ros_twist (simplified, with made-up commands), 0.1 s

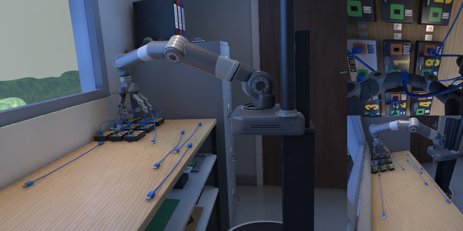R 734 -86 105, -11 -1 -99, -99 -3 11, 9, tips 0 -18 158, 30 98 175, 0 14 159, -30 95 176. Base. Camera -11 1330 378, 33 -92 -19, -94 -32 -9

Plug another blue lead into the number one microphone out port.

twist: {linear: {x: 0.038, y: -0.098, z: -0.089}, angular: {x: -0.07, y: 0.00, z: 0.00}}
gripper: {position: 0.000}
thumb: {thumb_x: 0.000, thumb_y: 0.000, thumb_z: 0.000}
index: {index_x: 0.000, index_y: 0.000, index_z: 0.000}
middle: {middle_x: 0.000, middle_y: 0.000, middle_z: 0.000}
ring: {ring_x: 0.000, ring_y: 0.000, ring_z: 0.000}
cmd_vel: {linear: {x: 0.000, y: 0.000}, angular: {z: 0.00}}
